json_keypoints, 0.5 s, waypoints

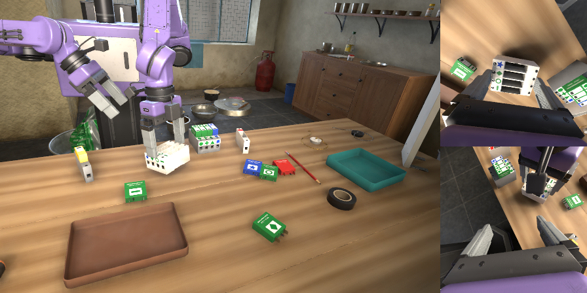R 396 49 135, 8 61 -79, 99 -13 0, 94. L 508 172 65, 7 8 -99, -67 74 1, 90. Camera 1096 146 382, -85 25 -47, 24 97 7
{"right": {"points": [385.8, -24.0, 229.4, 339.5, 56.5, 134.3, 452.5, 41.4, 134.8]}, "left": {"points": [499.3, 163.0, 184.4, 471.0, 212.5, 65.5, 544.8, 131.6, 64.6]}}

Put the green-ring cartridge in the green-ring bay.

{"right": {"points": [385.7, -24.2, 229.3, 339.2, 56.3, 134.4, 452.2, 41.1, 134.7]}, "left": {"points": [505.1, 140.7, 176.0, 472.2, 163.3, 56.3, 531.3, 112.3, 55.8]}}
